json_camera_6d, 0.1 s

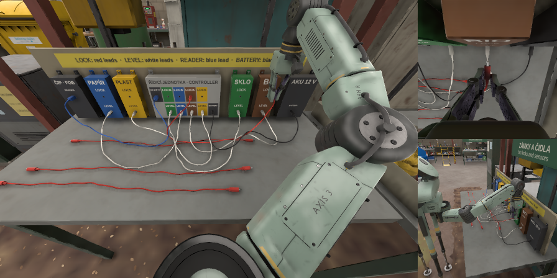R 255 -171 545, 0 69 72, 100 -1 1, 12. Base. Head 0 42. Camera 408, 0 -74 -67
{"arm": {"position": [0.255, -0.171, 0.545], "rotation": [-0.010, -0.723, 0.691, 1.000, -0.008, 0.006], "gripper": 0.012}, "base": [0.000, 0.000, 0.000], "head": [0.001, 0.732]}

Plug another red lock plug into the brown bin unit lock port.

{"arm": {"position": [0.255, -0.169, 0.566], "rotation": [-0.031, -0.725, 0.688, 1.000, -0.022, 0.023], "gripper": 0.000}, "base": [0.000, 0.000, 0.000], "head": [0.002, 0.732]}
